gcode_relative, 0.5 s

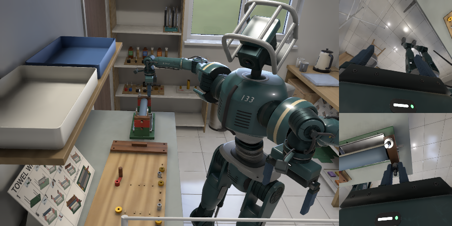R 91 -737 169, 0 0 -100, -51 -86 0, 16. L 298 388 371, 0 0 -100, 0 -100 0, 110. Base. Camera 864 690 887, -48 -74 -47, -85 53 4

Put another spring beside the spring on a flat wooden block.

T1 G91 G1 X0.0 Y0.3 Z-6.7 A0.0 B0.0 C0.0 S30.0
